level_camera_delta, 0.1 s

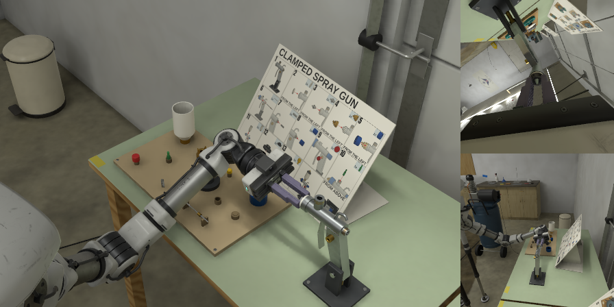R 142 862 861, 65 0 -76, 72 -29 62, 17. Base. Camera 1030, 0 65 76, 100 1 0

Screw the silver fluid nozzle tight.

R500501500520500478494 B500500500
